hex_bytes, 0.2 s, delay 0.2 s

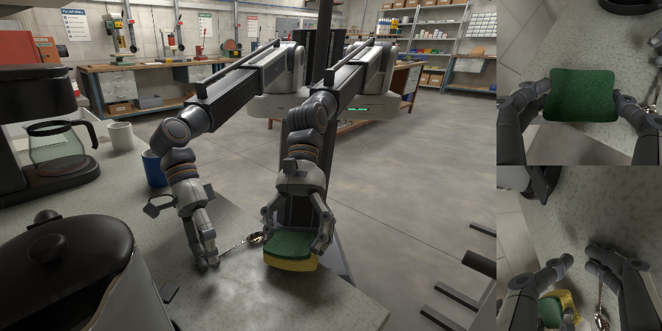R -68 351 337, 36 70 -62, -34 72 61, 14, tips 0 -16 145, 12 15 146, -12 15 147. L 79 323 351, -17 69 -70, -86 24 45, 73, tips 0 47 145, 12 -42 147, -12 -44 147. Camera 377, 0 44 90, 100 0 0

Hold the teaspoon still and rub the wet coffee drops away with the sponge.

800800800800800800D3A8008008008008008008008008008027FE8048008008008BE800800800800800800800800800
